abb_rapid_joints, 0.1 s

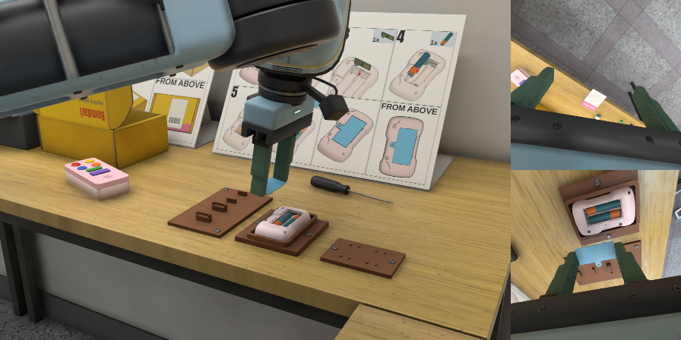R joints -18 110 37 81 113 -74 -63, 507 -542 867, 7 14 -99, -90 44 0, 51. L joints 150 9 -86 89 -62 98 -97, 431 -22 1072, 0 0 -100, 0 100 0, 110. Torso joints 331. Camera -213 -596 1145, 93 10 -34, 10 -100 -1
T_ROB_R: MoveAbsJ [-17.6,109.6,37.1,81.2,112.9,-74.0,-62.6], vmax, fine, tool0;
T_ROB_R: g_MoveTo 50.8;
T_ROB_L: MoveAbsJ [150.4,9.1,-86.1,89.3,-61.9,98.1,-96.8], vmax, fine, tool0;
T_ROB_L: g_MoveTo 110.0;
Set_torso [330.9];

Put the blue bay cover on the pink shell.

T_ROB_R: MoveAbsJ [-13.3,106.5,33.4,86.1,104.2,-76.7,-59.9], vmax, fine, tool0;
T_ROB_R: g_MoveTo 47.3;
